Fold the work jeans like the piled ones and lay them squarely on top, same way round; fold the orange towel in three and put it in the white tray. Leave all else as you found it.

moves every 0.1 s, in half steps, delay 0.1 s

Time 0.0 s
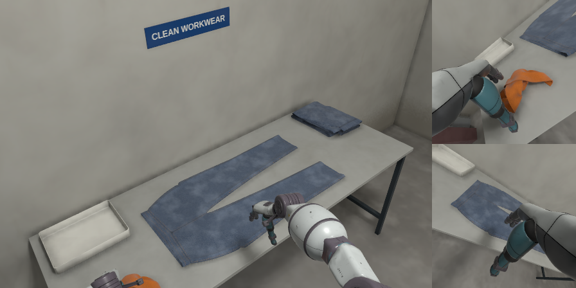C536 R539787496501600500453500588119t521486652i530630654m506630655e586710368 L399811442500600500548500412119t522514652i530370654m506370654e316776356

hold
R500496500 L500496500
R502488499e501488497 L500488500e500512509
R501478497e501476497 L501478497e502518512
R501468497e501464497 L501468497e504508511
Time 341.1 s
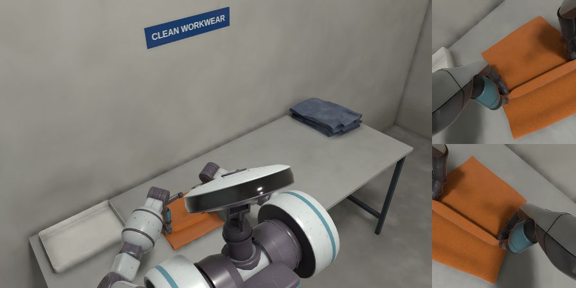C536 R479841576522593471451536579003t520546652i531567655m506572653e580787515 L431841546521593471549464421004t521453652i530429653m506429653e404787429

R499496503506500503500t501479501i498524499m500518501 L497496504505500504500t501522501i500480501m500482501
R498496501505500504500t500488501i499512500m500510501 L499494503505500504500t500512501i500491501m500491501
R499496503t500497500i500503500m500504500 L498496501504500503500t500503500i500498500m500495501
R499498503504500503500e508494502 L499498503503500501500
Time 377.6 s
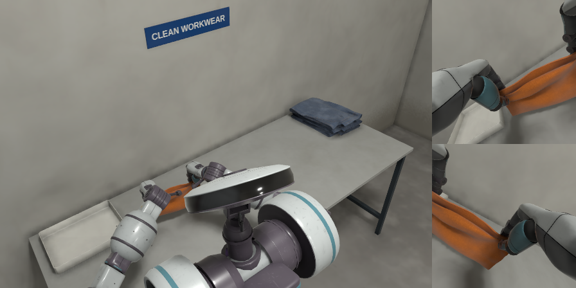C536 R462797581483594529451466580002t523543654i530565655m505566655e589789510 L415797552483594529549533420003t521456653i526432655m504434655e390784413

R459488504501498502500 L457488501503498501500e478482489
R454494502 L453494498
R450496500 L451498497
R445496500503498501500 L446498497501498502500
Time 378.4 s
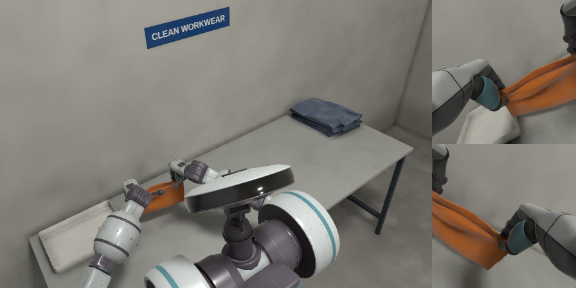C536 R441794582481594530450465579002t523543654i530565655m505566655e567791513 L393794551481593531550536421003t521456653i526432655m504433655e381779406

R434498495e439504501 L434498492501498502500
R433496493e439502501 L432496492503498501500
R433496493 L432496492503498501500
R432498492503498501500 L431500490503498501500e479484475
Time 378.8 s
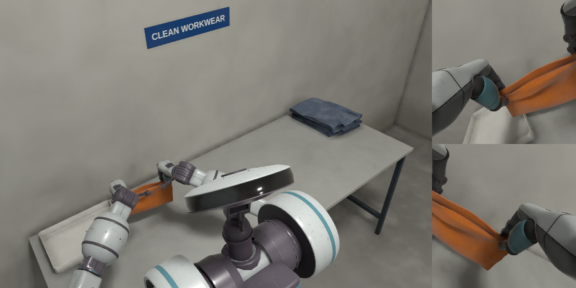C536 R427794581480593531449463578002t523543654i530565655m505566655e554791514 L379793549480593531551537422003t520456653i526432655m504433655e377776401

R432498492504498503500 L432498489e480482477
R432498492 L431498490504498503500e483484477
R433498493504498503500 L433498491
R432500492 L432500489
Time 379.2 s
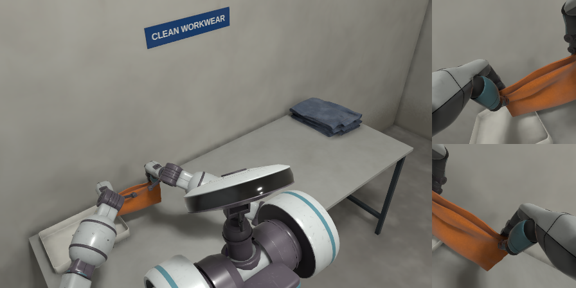C536 R414793579479592532449462577002t523543654i530565655m505566655e544791513 L367793548479592532551539423003t520456653i526432655m504433655e374774397

R431498494 L432498489503498501500
R430498493501498502500 L433500491
R433498493504498503500 L432500492501498502500
R433500493e445486496 L432500492502498504500e485482485
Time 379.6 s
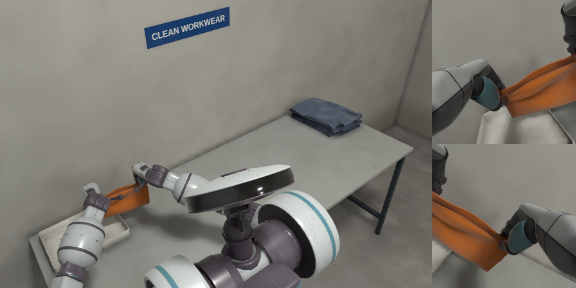C536 R397793578478592532448461576002t523543654i530565655m505566655e528789511 L351793546478592533552540424003t520456653i526432655m504433655e371770393

R433500493 L433500491
R430498493504500503500 L431500490503500501500
R428500489504498503500 L428500489503498501500
R428502489 L427502487503498501500
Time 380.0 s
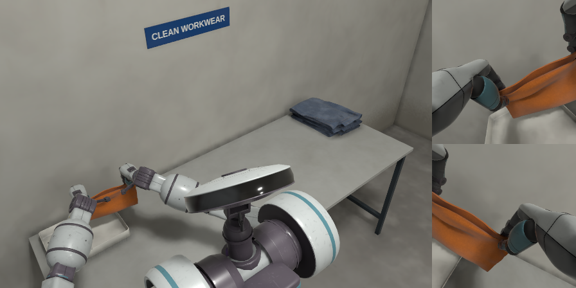C536 R383793576477591534448459575002t523544654i530565655m505566655e515785509 L336793544477591534552541425003t520456653i526431655m504433656e368767391

R427502492 L428502489504498503500
R427502492502500504500 L428502489
R430504493504498503500e442474486 L431506490504500503500
R432506492504498503500e446472488 L433504491
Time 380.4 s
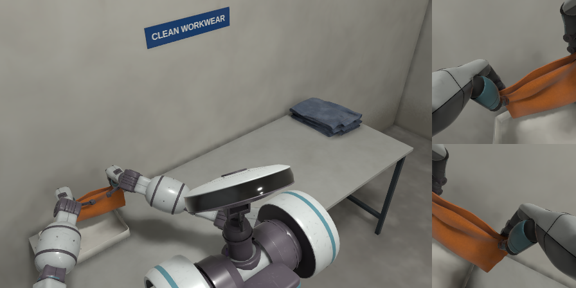C536 R367794574476591534448458574002t523544654i530565655m505566655e502780506 L321794542475590535552543426003t520456653i526431655m504433656e367765390

R438502495 L440504494
R445506496502500504500 L445504496503498501500e494484506
R452506499e463470495 L453508498e497488506
R459506500504500503500e470462507 L459506500504498503500e498492508
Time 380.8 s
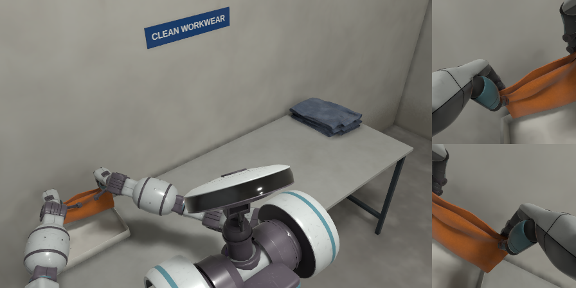C536 R356795573475590536448456573002t523544654i530565655m505566655e494776504 L310795541475590536552544427003t520456653i526431655m504433656e366762391

R467508502e478462514 L467510502e500498509
R470514503e482464512 L472514504
R474522503e482468510 L477522503501500502500
R479526503501498502500e485472506 L479526503
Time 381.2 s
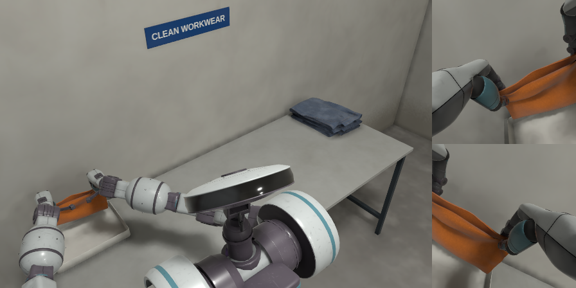C536 R347798574474589537448454573002t523544654i530565655m505566655e487766506 L302798541474589537552545428003t520456653i526431655m504433656e366761393

R483528502e487474505 L480528502
R485528501e486476503 L486526503503500501500
R488528502e485480501 L490528503
R490526503e488486500 L490524503
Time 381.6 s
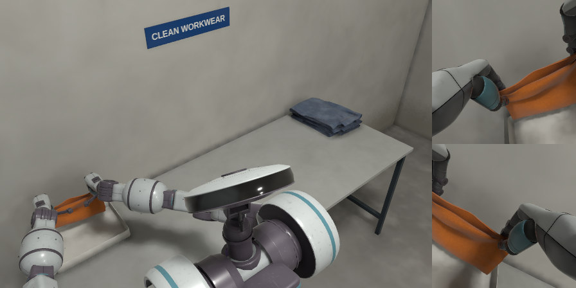C536 R344803574473589538448454572002t523544654i530565655m505566655e485762506 L298802541473589538552546428003t520456653i526431655m504433656e367761395

R493516504501500502500e491488500 L492516502
R494510501e493488499 L494512501501500502500
R497510499e494490501 L497510499
Re495490503 L497506499
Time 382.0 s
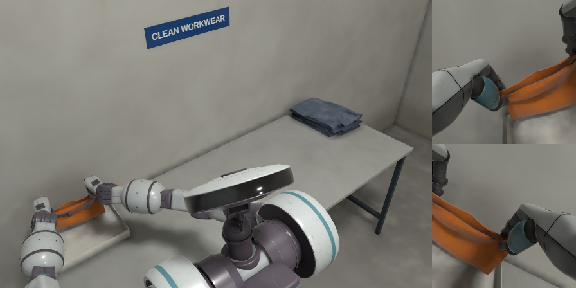C536 R342807575472588538449453572002t523544654i530565656m505566655e482759506 L296807542473588538551547428003t520456653i526431655m504433656e368763397

R500502500
hold
R500502500
hold
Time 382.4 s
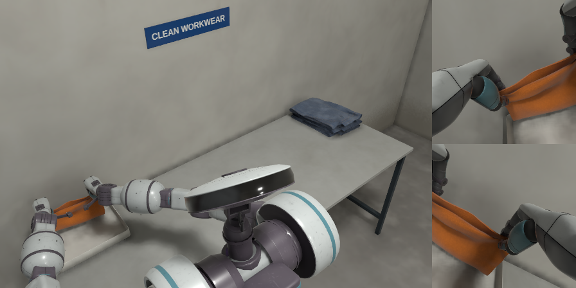C536 R342807575472588538449453572002t523544654i530565656m505566655e482758506 L296807542473588538551547428003t520456653i526431655m504433656e368762397

hold
hold
L500500500
hold
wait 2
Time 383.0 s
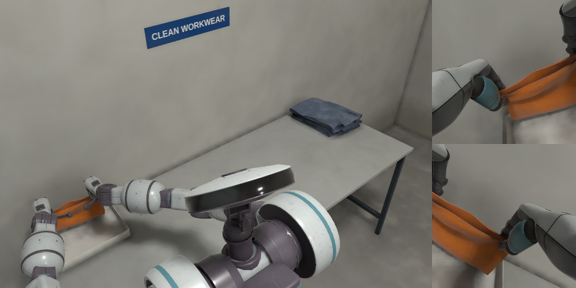C536 R342808575472588538449453572002t523544654i530565656m505566655e482758506 L296807542473588538551547428003t520456653i526431655m504433656e368763397

R500500500 L500502500
R500504500e499492507 L500504500
R502510499e500492509 L502508499
R502512499e502494508 L502512499503500501500
R504516495500500500500e503498505 L503516496
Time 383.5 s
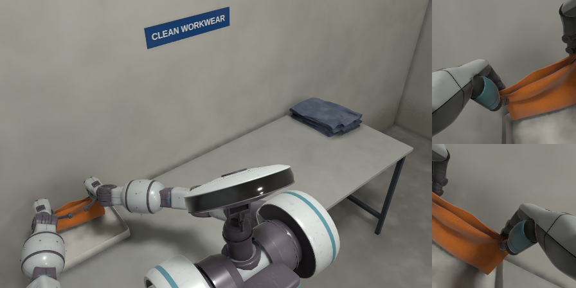C536 R342809575472588538449453572002t523544654i530565656m505566655e482757507 L296809542473588538551547428003t520456653i526431655m504433656e368763397

R506518494503500501500e506500506 L505518493
R507518492e511502508 L507514492503498501500
R511518487501500502500e515506510 L509516488504498503500
R516516480501500502500e523512513 L515518481
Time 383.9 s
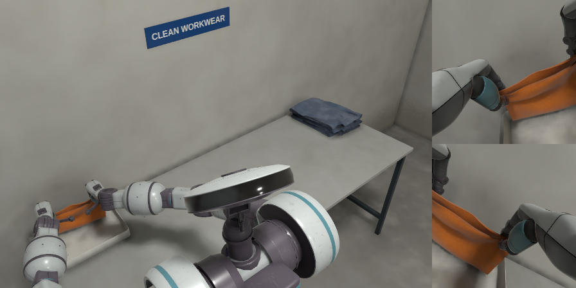C536 R343812574472587539449452571002t523544654i530565656m505566655e483757508 L297812541472587540551548429003t520456653i526431655m504433656e369766396

R519512476e528518514 L516510475
R521512472e529520512 L519512472501500502500
R521518472500500500500e527522508 L520518469
R518514474e523518508 L518516474
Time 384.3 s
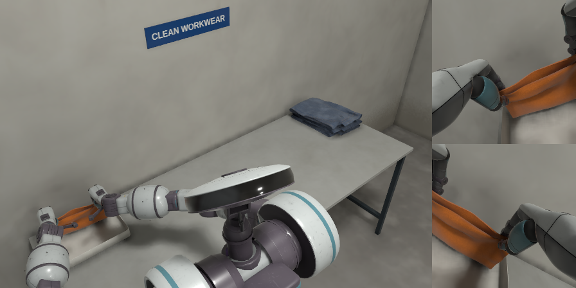C536 R347816568471587540449450571001t523544654i530565656m505566654e490762511 L302816535471587541551550430003t520455653i526431655m504433656e371772387

R517518477499500498500e519516506 L516516475
R516524475e518516504 L517522477497500499500
R516520480496500497500 L517520477496500497500
R516518480496500497500 L516518480496500497500
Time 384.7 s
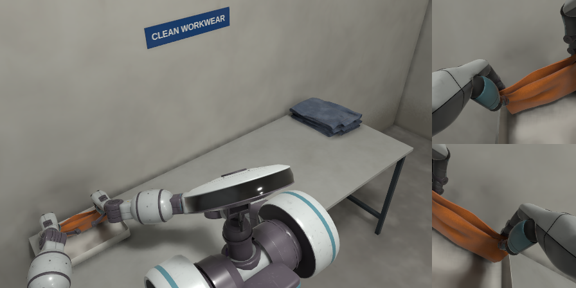C536 R351819563472587540449451571001t523544654i530565656m505566654e493764512 L305819530471587540551549429003t520455653i526431655m504433656e371774383

R516522480496500497500 L515524478495500496500
R515526478495500496500 L515528481495500496500
R513524482494500494500 L511524483495500496500
R511524483493500495500 L511526483493500495500
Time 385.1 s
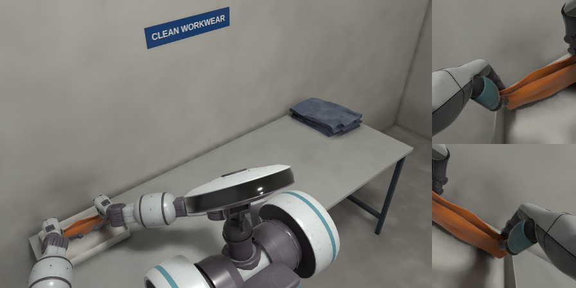C536 R354825558474589536448455573001t523544654i530565655m505566654e497768512 L309824526474589537552545428003t520456653i526431655m504433656e371776378

R512528484493500495500 L511528483493500495500
R511528487492500493500 L512528484492500493500
R511530487492500493500 L511528487492500493500
R508528489490500494500e499502498 L509526491492500493500
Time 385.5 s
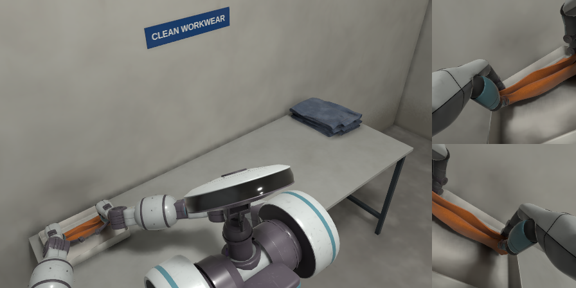C536 R357830555478592531446462575001t523543654i530565655m505565654e497770511 L311830522478592532554539425003t520456653i526432655m504433656e371775377

R508530489490500494500e499502498 L509532491492500493500
R505526493493500495500e496502497 L507528492493500495500
R505526493493500495500e496504493 L505526493493502495500
R503524494494500497500e496504493 L505524493494502497500
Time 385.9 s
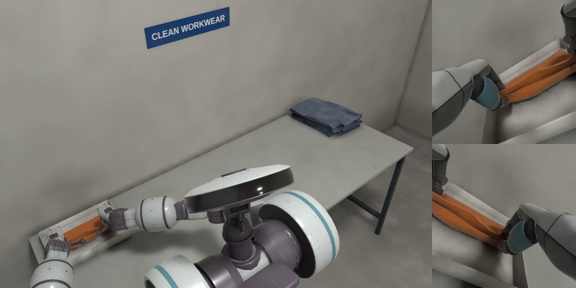C536 R358837553481595526445468577001t523543654i530565655m505565654e497770510 L313837520482595526555532423003t520456653i526432655m504434655e371775377

R503518496495500496500 L503518496495500496500
R503518496495500496500 L503518496495500496500
R501514497 L502512499496500497500
R502508499 L502508499497500499500
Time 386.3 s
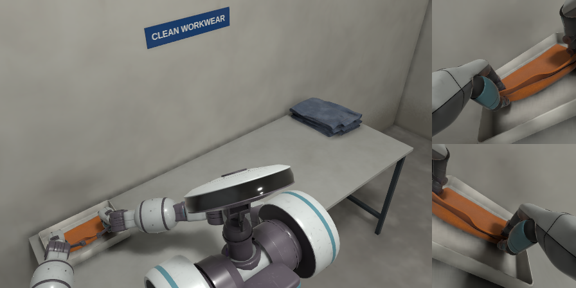C536 R359840552484596523444472578001t523543654i530565655m505565654e496771509 L313840519484596523556528422003t520456653i526432655m504434655e371774378

R502506499499500498500 L502506499
hold
hold
hold
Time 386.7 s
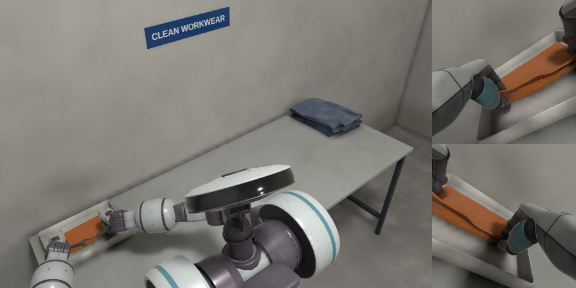C536 R359841552484596522444473578001t523543654i530565655m505565654e495771509 L313841519484596523556528422003t520456653i526432655m504434655e371775378

hold
R500500500t501528489i499482492m501494496 L501500502499500498500t504472490i502518493m502509495
R500498500t500511495i500499498m501505499 Lt502489496i503503498m502497498
R500496500497500499500t499492499i501517501m501515500 L498496501497500499500t501509499i503485500m501485499
R500494500496500497500t499484500i501521500m501516500 L498496501497500499500t500516500i502482500m501480500
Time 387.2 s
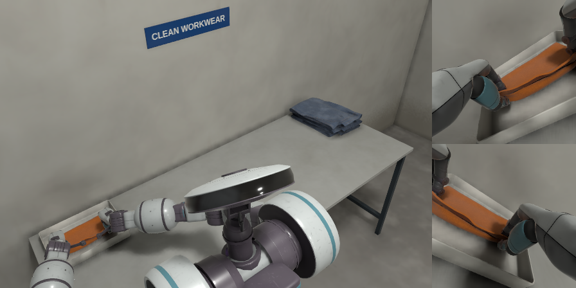C536 R359841552484596522444473579007t523544652i529570655m506572653e496771509 L313841519485596522556527421008t521457653i529428655m506428654e370774379

R498492501496500497500t498481501i501522499m500519501 L498492501496500497500t500519500i501481499m500481499
R498494501496500497500t499489501i500511499m500511501 L502494499t500511501i501490500m500491500
R500494500496500497500t500497500i500503499m500505500 L500494500496500497500t500503500i500497500m500498500
R500494500i500499500 L500496500496500497500t500499500
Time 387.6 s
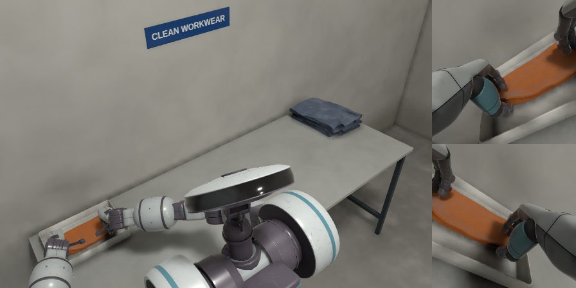C536 R359840552486597519444476579042t521527653i530590655m506589654e495770509 L313840519486597520556525421043t521474653i530410654m506411654e370773379

R500494500497500499500 L501494502
Ri500499500 L500496500i500501500
R500496500499500498500 L500496500499500498500
R500494500 L500494500
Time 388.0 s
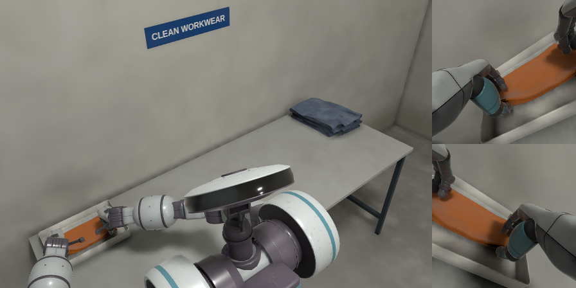C536 R359839552487598518444478579041t521527653i530588654m506589654e495769510 L313839519487597519557523421040t521472653i530412655m506411654e369772380

R500488500499500498500 L500488500497500499500
R502486499496500497500 L502484499496500497500
R502478499496500497500 L502478499496500497500
R502472499496500497500 L501474497496500497500e488478500
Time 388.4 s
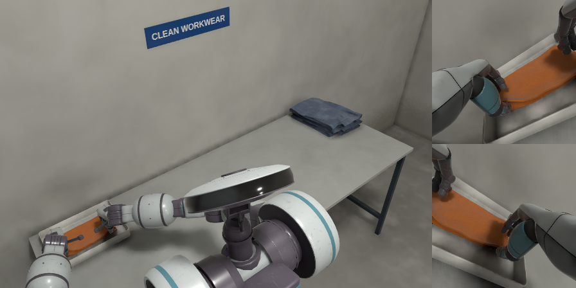C536 R359836552488598516443480580041t521527653i530588654m506589654e495768511 L314835519489598517557520420040t521472653i530412655m506411654e368770380

R503468496494500497500 L501468497494500497500e486476499
R502460495494500497500e501476518 L501458497494500497500e486476499
R505460493493500495500 L508460493493500495500
R507452492494498494500 L510452493494500494500
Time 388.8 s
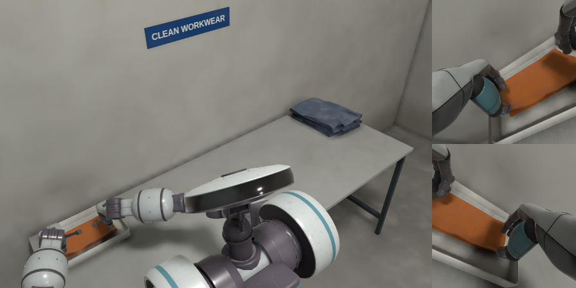C536 R360828550491599512443484581041t521527653i530588654m506589654e495764514 L314828517491599513558516420040t521472653i530412655m506411654e365766380

R510452490494500494500 L509452488494500494500
R514456488494500497500 L512456484493500495500
R515458485494500497500 L514456483494500497500
R516458484495500496500 L516456487495502496500
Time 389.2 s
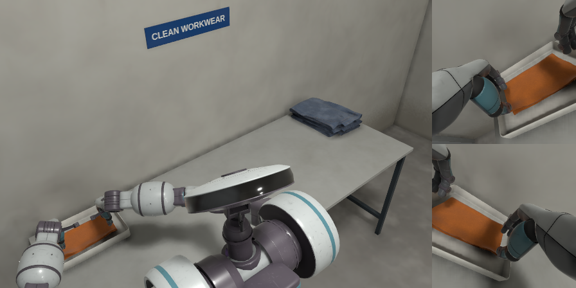C536 R363818548493599509442489581041t521527653i530588654m506589654e498761517 L317818515494599509558511419040t521472653i530412655m506411654e363761377

R517462482494500494500 L518462483495502496500
R520464482e514484517 L519462481495500496500
R521464480495500496500 L521466480494500497500
R521468480495500496500 L519468481
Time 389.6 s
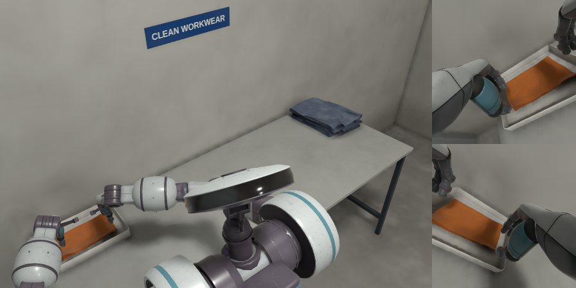C536 R366812544496600506442492581041t521527653i530588654m506589654e500759520 L320811511496600506558507419040t521472653i530412655m506411654e362759374

R520476482 L520476482496500497500
R517480486496500497500 L516480484
R514484488 L514484488496500497500e493486488
R510488490 L510488490
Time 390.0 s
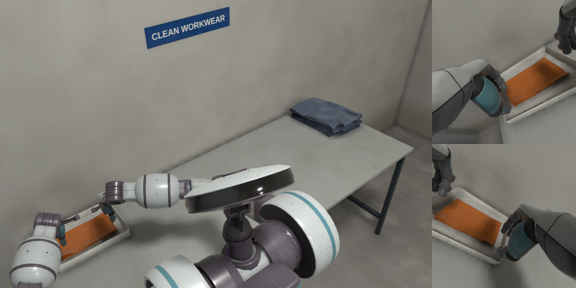C536 R370806540497600504442496581041t521527653i530588654m506589654e503758522 L325806507497600504558505419040t521472653i530412655m506411654e360756370

R507494492499500498500 L508492493
R505496497 L504496495
hold
R502500499
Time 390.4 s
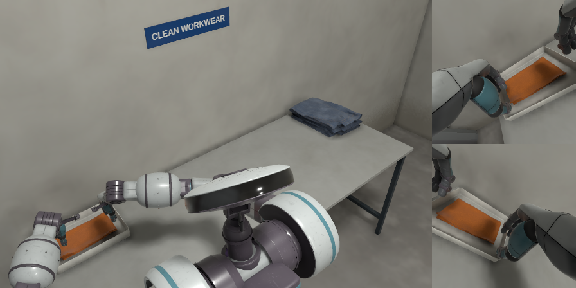C536 R371805539498600503442496581041t521527653i530588654m506589654e504758523 L326805506498600503558504419040t521472653i530412655m506411654e359755369

L500500500
hold
Rt500498500i500502500m500502500 Lt500502500i500498500m500498500
R503500501t500494500i500506500m500506500 L504498498t500505500i500494500m500495500
R509500500t500491500i500509500m500509500 L505500497t500509500i500491500m500492500
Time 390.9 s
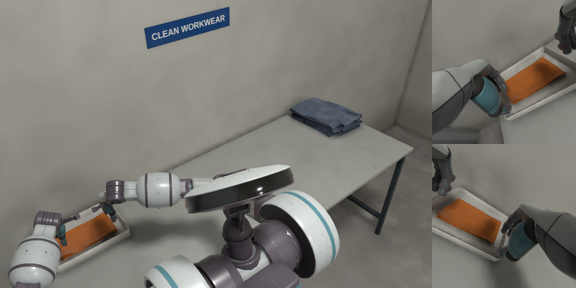C536 R372805539498600503442496581045t521525653i530591654m506591654e504758523 L326805506498600503558504419044t521474653i530410655m506409654e359755369

R518498499t500489500i500511500m500510500 L511500494t500511500i500490500m500490500
R527498499t500489500i500511500m500511500 L515498490t500511500i500490500m500489500
R538498500501500502500t500489500i500511500m500511500 L522496486503500501500t500511500i500489500m500489500
R549498498t500489500i500510500m500511500e550504521 L527496483504500503500t500511500i500489500m500489500
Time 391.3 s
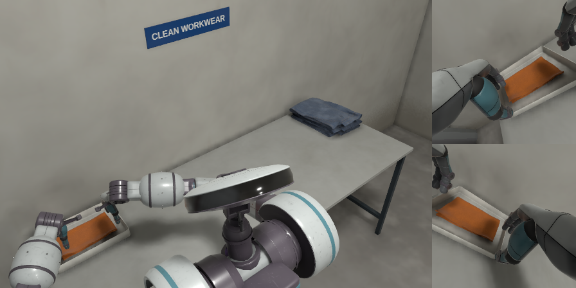C536 R377805539497600504442496581073t521512653i530605655m506605654e510759525 L329804504497600504558505419071t521488653i530396655m506396655e359755366

R560496497504500503500t500491500i500508500m500508500e560504522 L534498479504500503500t500510500i500491500m500491500
R567494498i500505500e567506523 L537496475
R578496496503500501500e576510522 L542496473503500501500
R585498497503500501500e582510521 L547498470504500503500i500499500
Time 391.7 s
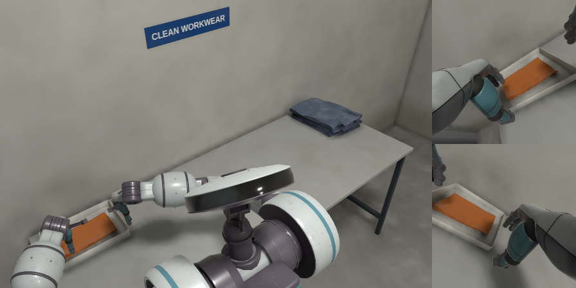C536 R389804538495600506442493581089t521503653i530613655m506612654e520760529 L335803500496600506558507419089t521497653i530388655m506387655e360755361

R588496498504500503500e588506520 L549494469505500504500
R590492499504500503500e589502518 L551492468504500503500
R591496496503500501500e590502515 L551496468504500503500
R589496497503500501500e591500512 L549496469504500503500
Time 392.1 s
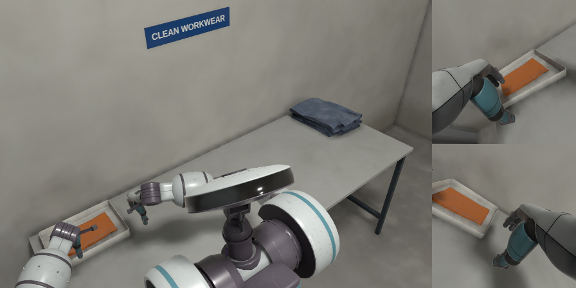C536 R407803538493599509442488581089t521503653i530613655m506613654e538762533 L346802494493599509558512419090t521498653i530387655m506387655e360754353

R589496497504500503500e591498508 L548496467504500503500
R590496499e592496507 L551496468503500501500
R590496499503500501500e590492503 L551496468504500503500
R589496497504500503500e591490500 L549494469504500503500
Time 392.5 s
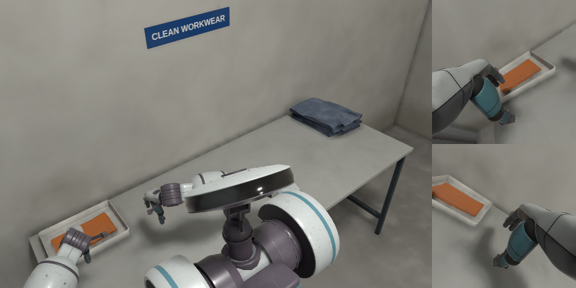C536 R426801537491599512443485580089t521503653i530613655m506613654e557761534 L356801487491599513558515420090t521498653i530387655m506387655e361753345

R589496497504500503500 L549494469504500503500
R589496497503500501500 L551496468504500503500
R589496497503500501500 L551496468
R588494498504500503500 L547496470502500504500
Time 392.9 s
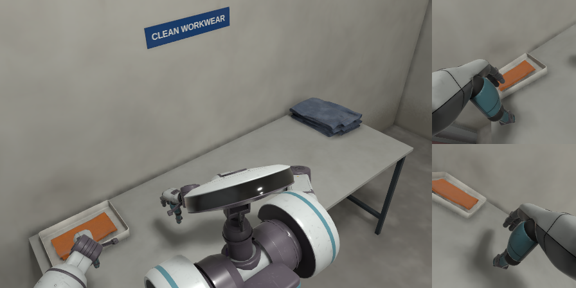C536 R447800537488598516443480580089t521503653i530613655m506613654e582759533 L368800480489598516557520421090t521498653i530387655m506387655e362752337

R580496497504500503500e586474487 L544498472502500504500
R572496498e577470487 L541498475503500501500
R561498499503500501500e566474487 L534498479503500501500
R552498499 L528498480
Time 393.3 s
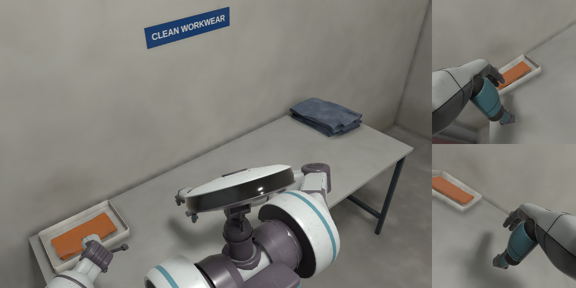C536 R462799536486597518443477579089t521503653i530613655m506613654e599753530 L376799474487597519557523421090t521498653i530387655m506387655e363751332

R540500499 L524500485501500502500
R532496501501500502500 L518496490
R522500499 L512500493
R513500500 L507500496
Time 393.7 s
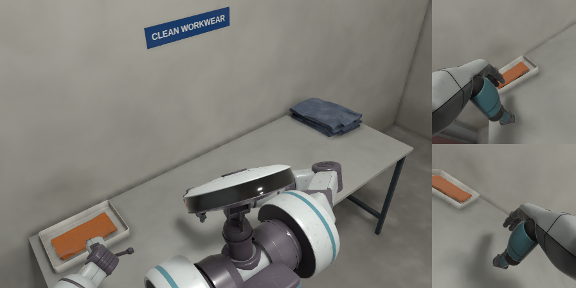C536 R469799536485597519443476579089t521503653i530613655m506613654e605751528 L380799472486597520557524421090t521498653i530387655m506387655e364751331

R504500500 L504500498
hold
hold
hold
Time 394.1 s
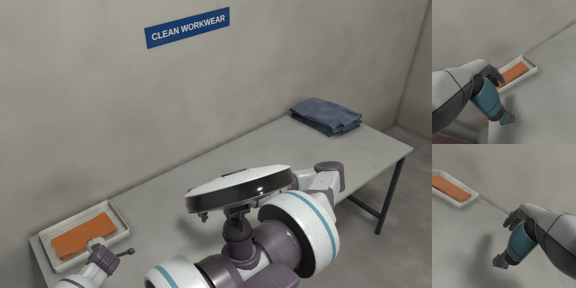C536 R470799536485597519443476579089t521503653i530613655m506613654e608750527 L381799471486597519557524421090t521498653i530387655m506387655e364751331

hold
hold
hold
hold
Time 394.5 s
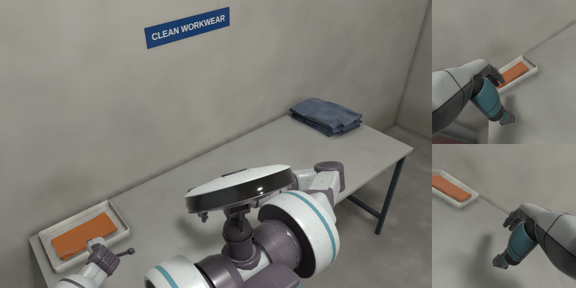C536 R470799536485597519443476579089t521503653i530613655m506613654e607750527 L381799471486597519557524421090t521498653i530387655m506387655e364751331

hold
